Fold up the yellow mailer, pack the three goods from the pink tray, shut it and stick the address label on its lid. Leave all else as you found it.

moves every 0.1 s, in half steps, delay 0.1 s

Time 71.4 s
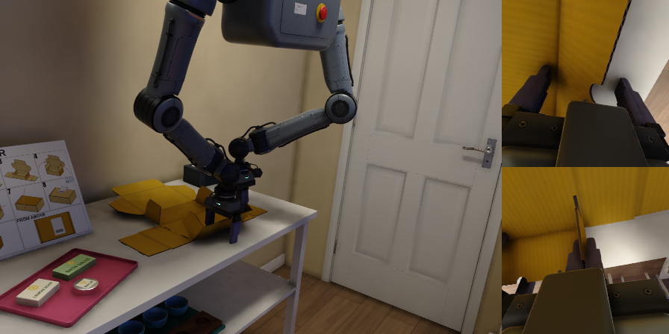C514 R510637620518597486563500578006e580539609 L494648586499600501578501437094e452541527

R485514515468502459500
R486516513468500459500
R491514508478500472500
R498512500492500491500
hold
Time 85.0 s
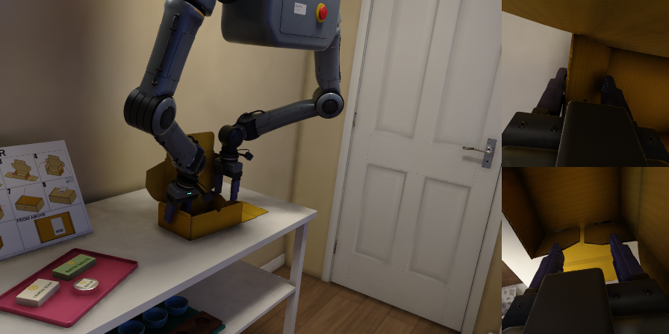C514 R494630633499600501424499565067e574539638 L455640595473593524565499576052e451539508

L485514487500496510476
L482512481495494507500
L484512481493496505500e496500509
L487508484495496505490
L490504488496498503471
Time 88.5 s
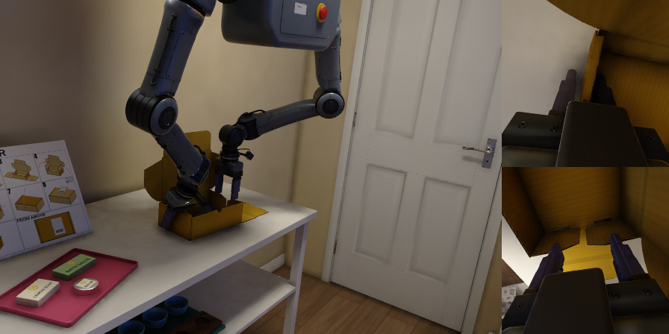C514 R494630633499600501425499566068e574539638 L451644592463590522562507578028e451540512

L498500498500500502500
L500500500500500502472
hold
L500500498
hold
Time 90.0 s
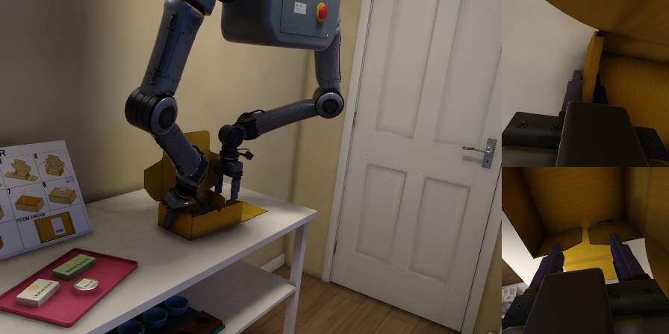C514 R494630633499600501424499565068e574539638 L451644592466590526563502577013e452539511

R503500504 L503500504500500500500
hold
L500502502
L498500500496500503490
L500500500498500502500
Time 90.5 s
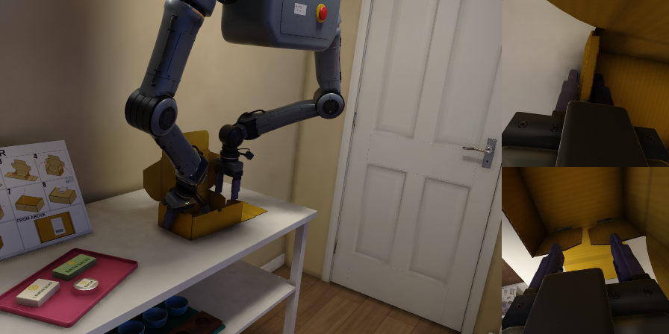C514 R494630633499600501424499566068e574539638 L451644592467591526564501577023e451540510

hold
R500502500
hold
L500502500500500500512
hold
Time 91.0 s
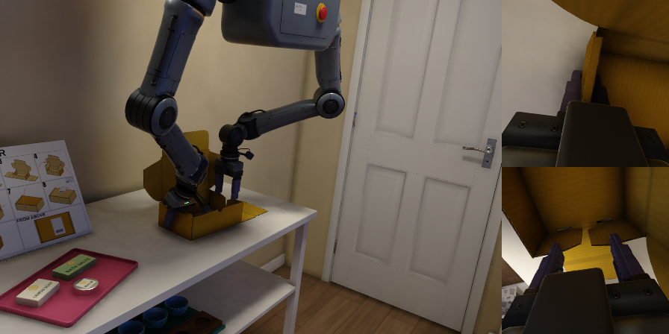C514 R494630633499600501424499566068e575539638 L451644592466591526564502577015e452540510

L500500500500500502500
hold
hold
hold
hold
L495500495496498503500
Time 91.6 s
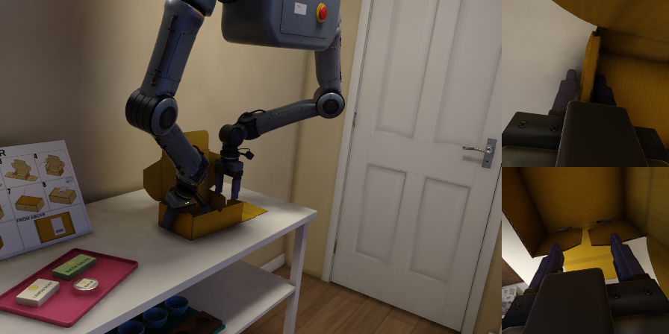C514 R494630633499600501424499566068e575539638 L451644592466590526564502577028e452540510

L492498491493496505472
L495498495493498505500
hold
hold
hold
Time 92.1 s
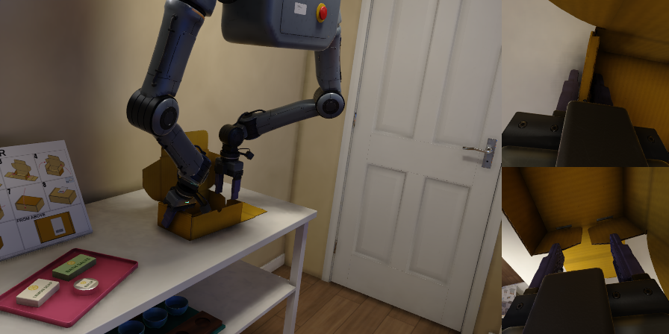C514 R495630633499600501424499565068e574539638 L451644592463590522562506578017e452540511

hold
L497504494
hold
hold
L497514494
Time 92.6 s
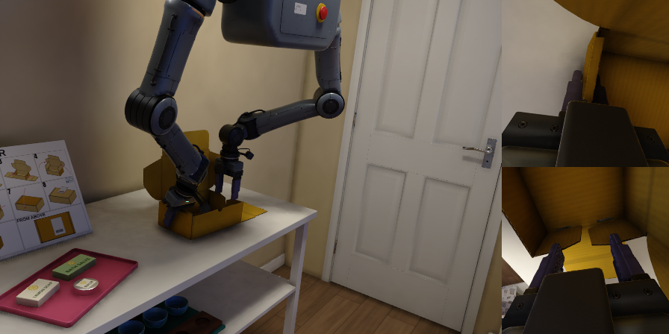C514 R494630633499600501424499565068e574539638 L451643592465590524563503577013e451540510

L497524494
L497528496
L497538496493498507510
L497540494
R503500504 L503500504500500500500
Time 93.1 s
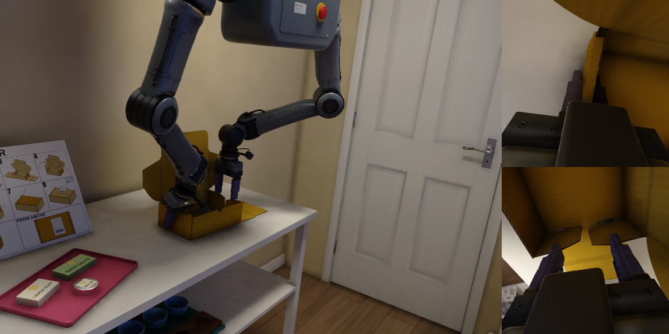C514 R494630633499600501424499565068e574538638 L451644592466590526563502577013e452540510

hold
hold
L498502500498500502490
hold
hold
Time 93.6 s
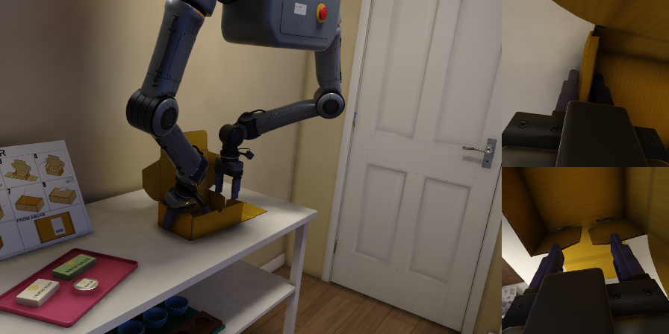C514 R494629633499600501424499566068e575539638 L451644593467591526564501577023e452540510

hold
hold
L502500500500500502496
hold
hold
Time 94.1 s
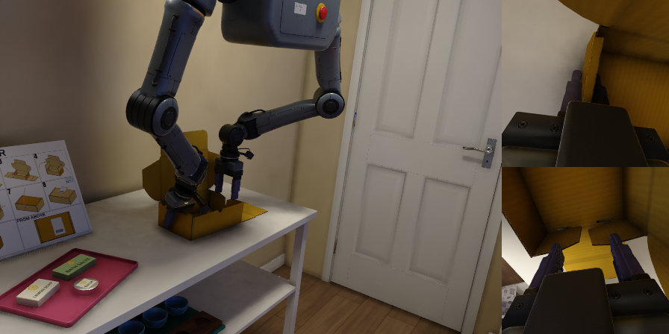C514 R494629633499600501424499565068e574539638 L451644592467591526563501577014e452540510

hold
hold
hold
hold
hold
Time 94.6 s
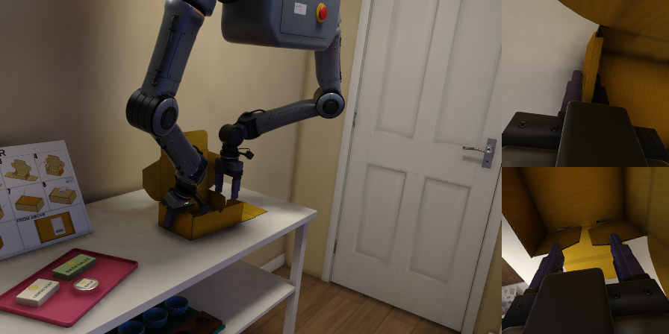C514 R494629633499600501424499565068e575539638 L451644592467591526563501577014e452540510

hold
R502506500500498500496 L500500500497498505500
R502512500 L498500498495496505500
R504516499498498498500 L498500498495496505500
R504522497 L497500496493496507500
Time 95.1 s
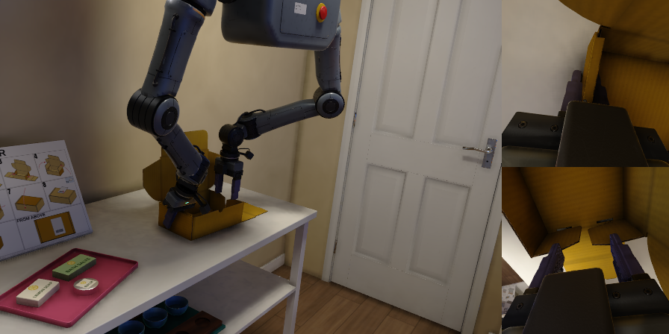C514 R494629633499600500424499565065e574539638 L451644592465591524562504578014e453540510

R506522497500498498496
R507522497 L498502498497498505490
L498502498498498502506
R507522497498500498496
hold
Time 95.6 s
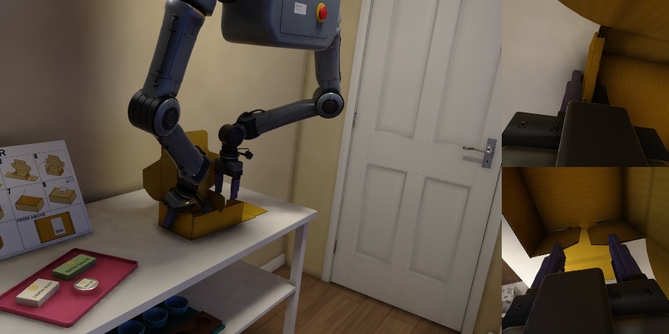C514 R494629633499600501423499564063e574539638 L451644592464591523562505578015e453540511

L498506498
L497516496495496505506
R509522496499500496496 L498520498495498505506
R509520496499500496496 L498526498497498505510
hold
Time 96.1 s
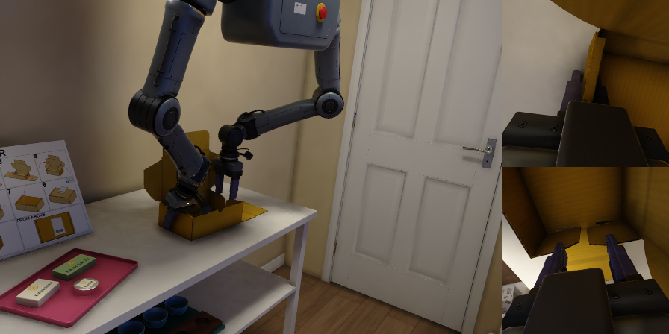C514 R494630633499600501423499564057e574539638 L451645592465591523562504578015e453540511

R508518499498500498500 L498524498
R508518499 L498524498
L498526498
L496524501499498506496
L496524501
